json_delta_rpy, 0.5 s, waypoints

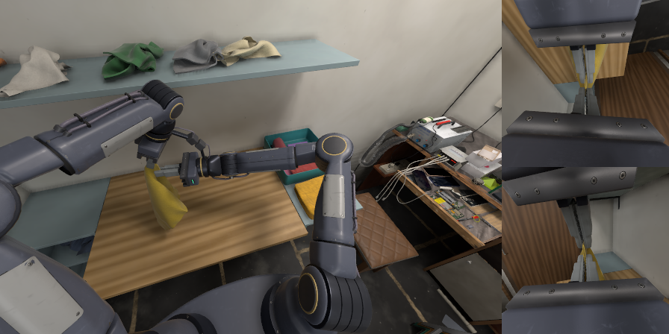R 497 149 1135, 12 99 0, 99 -12 -2, 3. L 500 159 1174, 13 45 -89, -96 28 0, 2. Base. Camera 50 -22 1570, 65 -19 -73, -28 -96 0

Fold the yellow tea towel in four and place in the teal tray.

{"right": {"position": {"x": -0.2, "y": 0.3, "z": 0.0}, "grip": 0.05}, "left": {"position": {"x": -0.3, "y": -0.3, "z": 0.2}}, "base": {"forward": 0.1, "left": 0.0, "turn_left": 0.0}}
